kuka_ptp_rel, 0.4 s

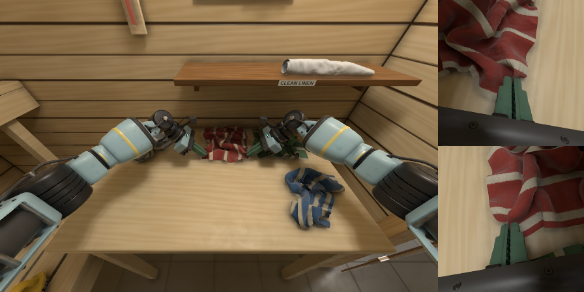R joints 103 29 -74 59 -67 69 -70, 653 -132 827, 1 67 -74, 100 -1 0, 2. L joints 101 21 -68 57 -77 70 -65, 655 66 827, 1 -67 -74, -100 0 -1, 2. Torso joints 355. Base. Head 0 42. Camera 216 0 1262, 74 0 -67, 0 -100 0

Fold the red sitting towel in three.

R: PTP_REL {A1 -2.09, A2 11.92, A3 -0.70, A4 24.13, A5 -4.62, A6 -7.72, A7 10.66}
R: GRIP(1.0)
L: PTP_REL {A1 -3.33, A2 11.85, A3 -0.75, A4 24.51, A5 -4.21, A6 -5.78, A7 11.80}
L: GRIP(1.3)
